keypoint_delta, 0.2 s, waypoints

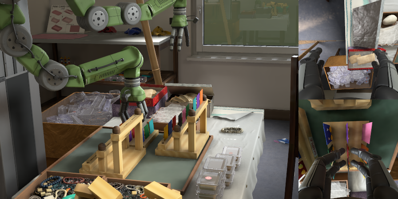R -75 542 1597, 0 100 0, -95 0 32, 13, tips 18 -15 147, 18 14 146, -18 14 147, -18 -14 146. L 137 327 2090, 0 100 0, -35 0 -94, 126, tips 18 74 147, 18 -74 147, -18 -74 147, -18 74 147. Base. Camera 621, -1 27 96, 100 3 0

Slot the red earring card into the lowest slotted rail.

R500503500505499498496500501t500500500i500500500m500500500r500500500 L500500500500500500500500500 B500500500
